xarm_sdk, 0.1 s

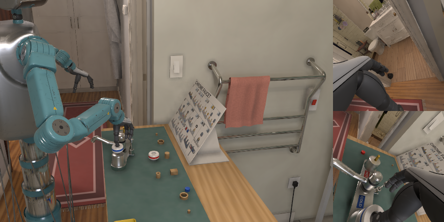R 320 -271 121, 0 1 -100, 87 48 0, 63, tips 15 6 124, 24 85 125, 6 84 125. L 371 336 163, 0 0 -100, -98 -20 0, 96, tips 15 12 123, 21 -106 124, 4 -106 125. Base. Camera -210 -1383 780, 52 76 -39, 83 -55 2
right.set_servo_cartesian([320.3, -271.3, 121.2, 179.9, -0.6, 119.0])
right.set_gripper_position(559)
right.move_thumb(14.8, 6.3, 124.3)
right.move_index(24.3, 84.5, 125.2)
right.move_middle(6.4, 84.4, 125.4)
left.set_servo_cartesian([370.7, 336.1, 162.6, -179.8, 0.0, -78.6])
left.set_gripper_position(850)
left.move_thumb(15.1, 12.0, 123.1)
left.move_index(21.2, -105.7, 124.2)
left.move_middle(4.1, -106.2, 125.3)
base.move(0.0, 0.0, 0.0)

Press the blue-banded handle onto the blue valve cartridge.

right.set_servo_cartesian([319.5, -272.4, 104.6, 179.9, -0.7, 119.0])
right.set_gripper_position(442)
right.move_thumb(15.2, 8.5, 124.6)
right.move_index(24.3, 84.3, 125.2)
right.move_middle(6.4, 84.6, 125.5)
left.set_servo_cartesian([371.4, 335.5, 162.3, -179.9, 0.1, -78.6])
base.move(0.1, 0.1, 0.0)
